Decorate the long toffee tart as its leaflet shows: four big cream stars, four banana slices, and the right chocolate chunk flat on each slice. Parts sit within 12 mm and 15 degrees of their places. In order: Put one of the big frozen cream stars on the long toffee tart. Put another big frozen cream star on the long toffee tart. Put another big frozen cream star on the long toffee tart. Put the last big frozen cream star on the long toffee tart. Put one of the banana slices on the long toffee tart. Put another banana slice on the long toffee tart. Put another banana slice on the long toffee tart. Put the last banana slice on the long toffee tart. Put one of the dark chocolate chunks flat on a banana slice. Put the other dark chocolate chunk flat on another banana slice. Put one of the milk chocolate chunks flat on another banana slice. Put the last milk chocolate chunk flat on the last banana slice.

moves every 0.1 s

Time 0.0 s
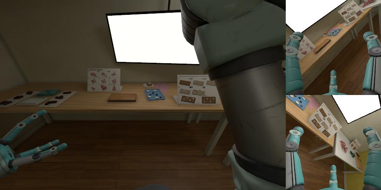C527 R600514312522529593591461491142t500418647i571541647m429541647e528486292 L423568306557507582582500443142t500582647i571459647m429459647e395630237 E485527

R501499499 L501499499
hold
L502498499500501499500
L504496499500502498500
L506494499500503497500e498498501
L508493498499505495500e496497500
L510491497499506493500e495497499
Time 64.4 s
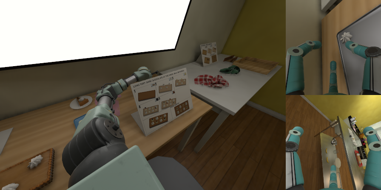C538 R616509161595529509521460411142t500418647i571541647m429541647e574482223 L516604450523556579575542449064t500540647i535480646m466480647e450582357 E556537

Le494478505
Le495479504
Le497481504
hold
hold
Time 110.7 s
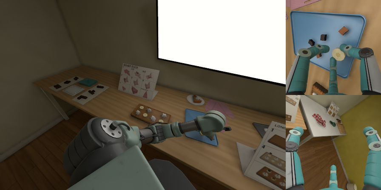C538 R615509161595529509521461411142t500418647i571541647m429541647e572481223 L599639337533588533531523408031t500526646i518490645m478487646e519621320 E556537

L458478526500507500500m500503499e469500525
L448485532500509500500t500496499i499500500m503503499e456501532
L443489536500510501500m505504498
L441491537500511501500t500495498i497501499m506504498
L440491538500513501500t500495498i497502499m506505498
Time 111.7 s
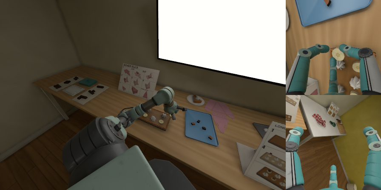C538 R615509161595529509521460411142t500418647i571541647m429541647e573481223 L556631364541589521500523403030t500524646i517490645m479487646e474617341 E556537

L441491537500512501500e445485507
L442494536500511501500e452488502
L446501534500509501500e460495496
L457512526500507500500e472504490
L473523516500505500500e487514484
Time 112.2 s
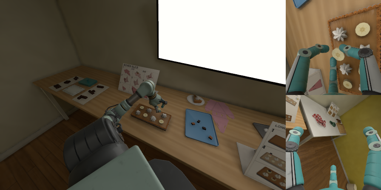C538 R616509162595529509521460411142t500418647i571541647m429541647e573482223 L532632379544589514484522404030t500524646i517490645m479487646e454613341 E556537

L487529507e499519482
L495528501501502501500e505520483
L499522499
L499516499
L500510499
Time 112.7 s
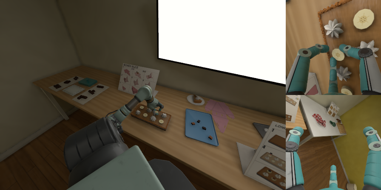C538 R616509162595529509521460411142t500418647i571541647m429541647e573482223 L530642380543589513482523404030t500524646i517490645m479487646e454620335 E556537

hold
hold
hold
L500499498
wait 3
L499497499t500499500m501502499
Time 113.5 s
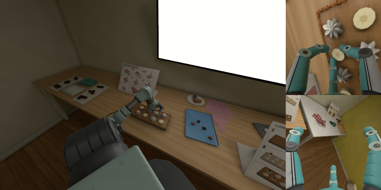C538 R616509162595529509521460411142t500418647i571541647m429541647e573482223 L530643380543589513482523404030t500524646i517490645m479487646e455621334 E556537

L499496499t500501500m501500500
L499493499t500501500i501499500m499499500
L500489499t500503500i503498500m497499500
L500482499t500503500i504498500m496498500
L501474498t500504500i506496501m496498500
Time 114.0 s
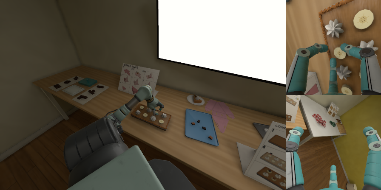C538 R616509162595529509521460411142t500418647i571541647m429541647e573482223 L530639380543589513482523404038t500528646i520488645m475485647e454619336 E556537

L508468496500499499500i506496501e504482518
L519466493500497499500i505497501e513482519
L536474488500494498500t500501500m499500500e528491515
L550484484501490497500e542500509
L561493480501486496500e554510501
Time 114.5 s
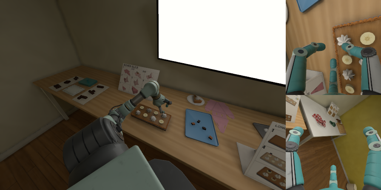C538 R616509162595529509521460411142t500418647i571541647m429541647e574482223 L540630378544588516488523403045t500531646i526485646m473484647e460614342 E556537

L566496478502483495500i501500500e561514494
L567497478503480495500e566516487
L567497477504479494500e569516481
L567498477504478494500e571514476
L567497477504478494500
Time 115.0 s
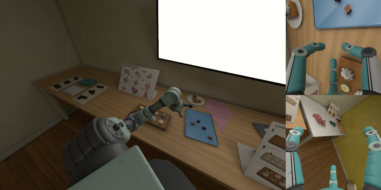C538 R615509162595529509521460411142t500418647i571541647m429541647e573482223 L567630370543585531516526405046t500531646i527485646m473484647e486620337 E556537

L567498477504480495500
L565497478504482496500
L560498479504486497500
L552497482504489498500
L535498488503493498500
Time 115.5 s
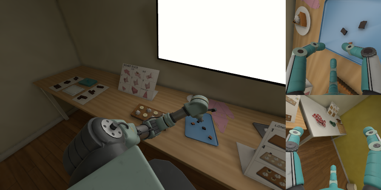C538 R615509161595529509521460411142t500418647i571541647m429541647e573481223 L595629362537581546541530414046t500531646i527485646m473485647e512620326 E556537

hold
hold
hold
L499498499
hold
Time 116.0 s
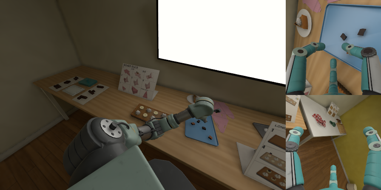C538 R615509161595529509521460411142t500418647i571541647m429541647e573481223 L598629361537580548543530415046t500531646i527485646m473484647e517619324 E556537

L506505501498501502500t500495500i496502500m504502500
L518516505495504504500
L527526509492506506500t500499500i499500500m501501500
L530532510491507507500t500497499i495503499m506503498
L524532508493506506500t500499500i499501500m501501500
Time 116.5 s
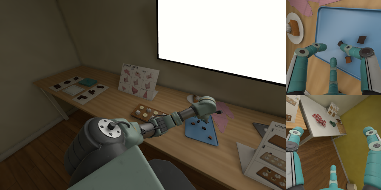C538 R615509161595529509521460411142t500418647i571541647m429541647e573481223 L605637363534585540537527411038t500527646i523487646m477487646e521614326 E556537

L515531505t500497499i497502499m504502499
L507526503t500494499i494504498m507504498e502496503
L502521501t500501501i501499501m499499501
L500514501m497498501
Lt500503501
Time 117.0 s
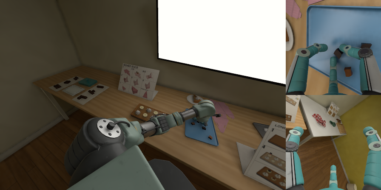C538 R615509161595529509521461411142t500418647i571541647m429541647e573481223 L610648364533587536534524409034t500525646i522487646m479488646e523612327 E556537

hold
Lt500501500
hold
Lt500502501
Lt500498501i496502500m503502500
L497502499t500490501i489506500m510506500
L497503498t500489500
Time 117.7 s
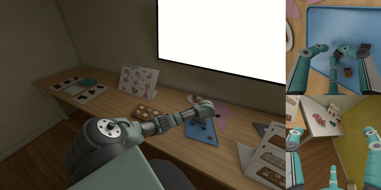C538 R615509161595529509521461411142t500418647i571541647m429541647e573481223 L610648364533587535533524409022t500518647i516490647m483490647e523612327 E556537

L496504498t500498499i497502498m502501499
L497502498t500497498i495503497m505504497
L497498498t500496498i494504496m507507496
L498491499
L498481499500501500500
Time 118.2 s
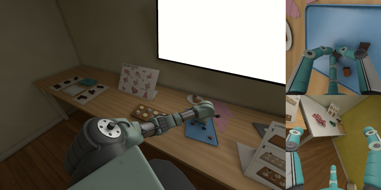C538 R615509161595529509521460411142t500418647i571541647m429541647e573481223 L609648364533587536533524409012t500516646i508495643m486490646e522612326 E556537

L497472500500502500500t500497499i501500501m503505498
L486468503500504500500t500498499i503498502m500503499
L472469507499507500500m500504499
L455476512499510501500
L443482516500512501500m503504498e452508525
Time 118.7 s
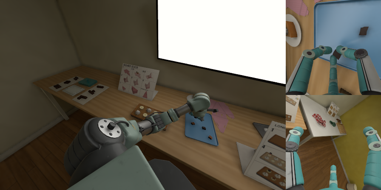C538 R615509161595529509521461411142t500418647i571541647m429541647e572481223 L599637366536588532525524406015t500517646i511494645m485491646e518613330 E556537

L435487519500514501500t500497499i499500500
L431489520500516501500t500496498i498501499m505504498
L429491520499519501500t500495498m505504497
L429491520499521501500i497502498m506505497
L429491520499522501500t500495498m506506497
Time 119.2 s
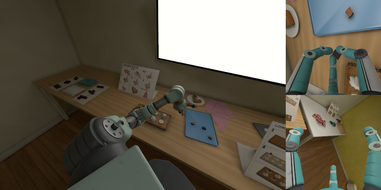C538 R615509161595529509521460411142t500418647i571541647m429541647e573481223 L575633374541588524504524403013t500516646i509495644m486491646e491615341 E556537

L429491520499523501500t500494498
L429491520499524501500e434485514
L430491520500525501500e438484509
L430490520500525501500e443482506
L431490520500524501500e447480505
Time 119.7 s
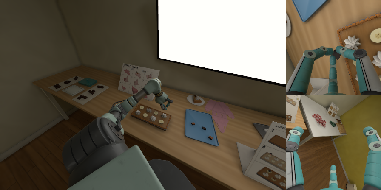C538 R615509162595529509521460411142t500418647i571541647m429541647e573482223 L543630383546589507468523408011t500515646i507496643m486490646e463609347 E556537

L431490520500522501500e451479503
L431491519500521501500e455479501
L430491519500519501500e459479499
L431492519500517501500e464480498
L433496518500515501500e470484497
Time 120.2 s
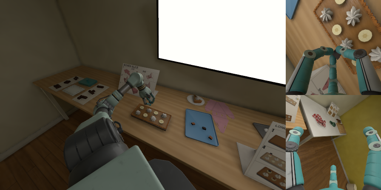C538 R616509161595529509521460411142t500418647i571541647m429541647e574482223 L514627391545589494444523421011t500515646i507496643m486490646e444600347 E556537

L439503517500513501500m505508497e478490496
L456516512500511501500
L474527506500508501500
L489531501
L496527499t500497498i502499501m504506497
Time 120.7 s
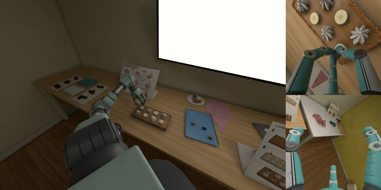C538 R616509161595529509521460411142t500418647i571541647m429541647e574482223 L500636395544589487434523429011t500515646i507496643m485491646e439601344 E556537

L499519499t500498499i503498502m502504498
L500513499i503498502
L500507499m502504499
hold
hold
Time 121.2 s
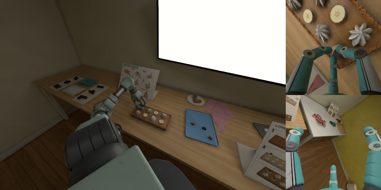C538 R616509161595529509521460411142t500418647i571541647m429541647e574482223 L500641395544589488434522429015t500516646i510494645m484491647e441604343 E556537

hold
Lt500498499m502503499
L500496498t500499500m501501500
L500493498t500501500m499500500e502500501
L499489499t500502500i502499500m498499500
L499482499t500503499i504498500m497498499
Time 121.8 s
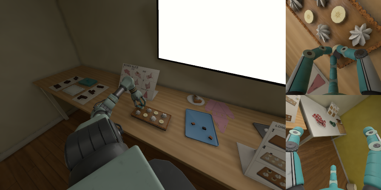C538 R616509161595529509521460411142t500418647i571541647m429541647e574482223 L500640395543589488434522429016t500517647i510494645m483491647e441604343 E556537

L501474498t500504500i505497500m496498500
L509469495500500499500t500505500i507496501m497498500
L519468491
L535477485499500497500i505497501e511495508
L548487480499500495500i503498501e521506506
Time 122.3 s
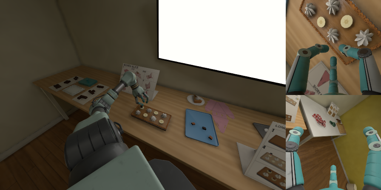C538 R616509161595529509521460411142t500418647i571541647m429541647e574482223 L506629393544589488434523428030t500523646i518489646m479488647e440598346 E556537

L558496476498500493500i502499501e530517502
L563500475498499492500e535522500
L564501474498499491500e539525498
L564502474498499490500e541527495
L564502474498499489500e543528492
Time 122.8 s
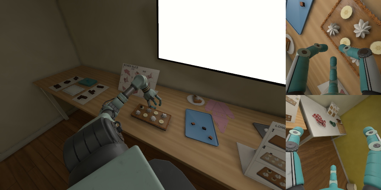C538 R616509161595529509521460411142t500418647i571541647m429541647e574482223 L528629384552584486437527427031t500524646i520488646m479488647e453606346 E556537

L564502474497499488500e545528489
L565503474497499488500e547528486
L564503474497499488500e549527483
L564503474497499488500e550526480
L564502474497499488500e551524478
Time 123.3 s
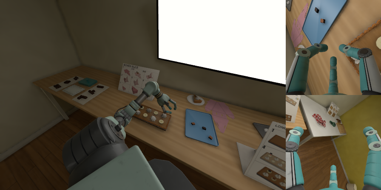C538 R616509161595529509521460411142t500418647i571541647m429541647e573482223 L558631373567573483443534425031t500524646i520488646m479488647e471617340 E556537

L564502474498499489500e551521476
L564503474498499490500e552517475
L564502474498499491500
L562502475499499492500
L557502477499499493500
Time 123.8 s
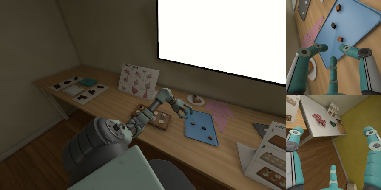C538 R615509162595529509521460411142t500418647i571541647m429541647e573482223 L585632363576562481449539423031t500524646i520488646m479488647e492624331 E556537

L550501479499499494500
L533500485
L517499492
hold
hold
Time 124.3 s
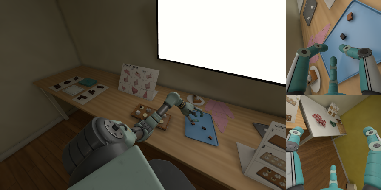C538 R615509161595529509521460411142t500418647i571541647m429541647e573481223 L598633358579558481452540422031t500524646i520488646m479488647e501625327 E556537

hold
hold
L510504491t500502500i502499500m498499500e511502491
L520509483e519504484
L529512476
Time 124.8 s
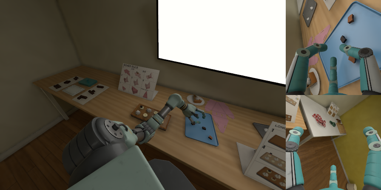C538 R615509161595529509521460411142t500418647i571541647m429541647e573481223 L602635355579558481452540422035t500525646i522487646m478487647e504625324 E556537

L531514475
L526518479
L518522485
L510523491
L505521495
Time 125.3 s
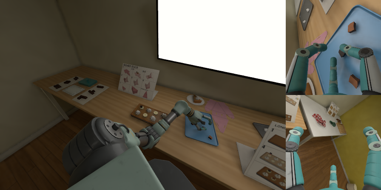C538 R615509161595529509521460411142t500418647i571541647m429541647e573481223 L611643348579558481452540422035t500526646i522487646m478487647e511627318 E556537

L502516498
L500512499
L500507499
hold
hold
Lt500501501
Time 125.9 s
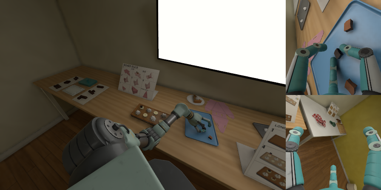C538 R615509161595529509521460411142t500418647i571541647m429541647e573481223 L612648348580558481452541422035t500525646i522487646m478487647e511628316 E556537

L499500500
hold
L499501500t500493500i493504500m507504500
L498503500t500489500i490506500m510506500
L498504500t500490500i490506500m510506500
L498503500t500497499i495503498m504503498
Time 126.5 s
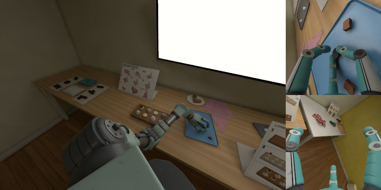C538 R615509162595529509521460411142t500418647i571541647m429541647e573482223 L611648348580557481452541422016t500515647i513493647m485490648e511628316 E556537

L498500500t500499498i497501497m504504496
L498495500t500499498i498501498m504505496
L498486500t500498499i498501499m505506497
L499476499501501500500i500500499m503505498
L492469500501504500500t500498499i502499500m500503499e501493510
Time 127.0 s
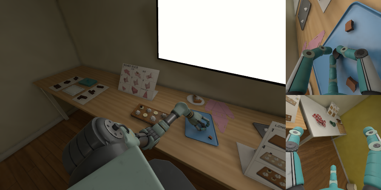C538 R615509161595529509521460411142t500418647i571541647m429541647e573481223 L611646348579558481452541422014t500517646i510494644m486491646e510627317 E556537

L480466500501508501500t500498499i502499501
L464469502500511501500
L449476502500512501500m502503499
L438482504500510502500
L433483507501507502500t500497499i498501499m504504498
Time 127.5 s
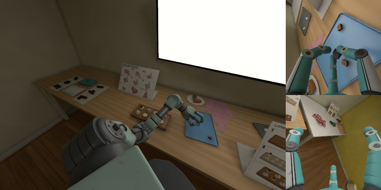C538 R615509161595529509521460411142t500418647i571541647m429541647e573481223 L594634349575559471441540430016t500517646i512493645m485491646e500626325 E556537

L431482511t500496499m505504498e444499521
L431481513500499501500t500495498i497502498e442498517
L430483514500496501500i497502498m506505497e439498512
L429486512500493501500t500495498e435498506
L428489509500493501500t500495498m505506497e434498500
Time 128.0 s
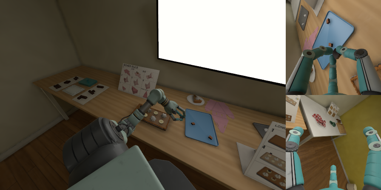C538 R615509161595529509521460411142t500418647i571541647m429541647e573481223 L565628355575561475443540428012t500516646i509495643m486490646e475626332 E556537

L428491507499493500500e434497494
L429495507499494500500e437497490
L432501507e442497485
L444511505500497500500
L463522503
